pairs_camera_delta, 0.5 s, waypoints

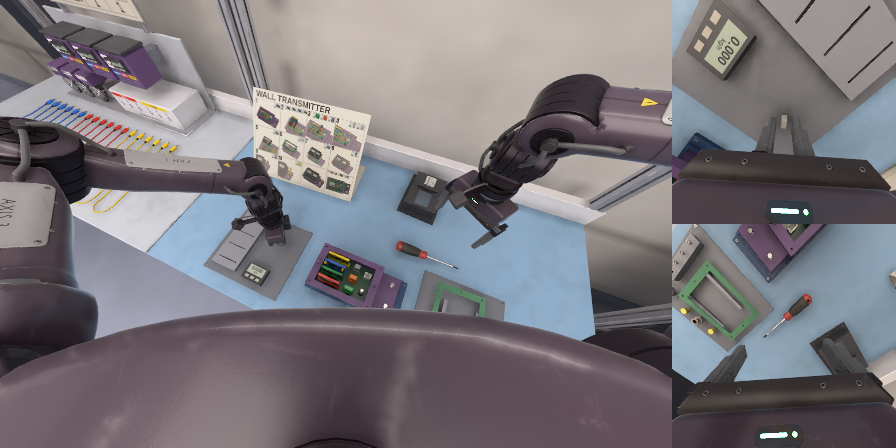R 288 -2 529, 0 50 87, -50 -75 43, 110. L -177 49 726, 0 49 87, -22 -85 48, 22. Base. Head 0 60. Camera 692, 0 -49 -87

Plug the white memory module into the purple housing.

R: position x=+0 y=+0 z=+0 | L: position x=+0 y=+3 z=+7 rotation rx=+0.1 ry=+0.0 rz=+0.0 grip=-22 | base forward=+0 left=+0 turn_left=+0.0
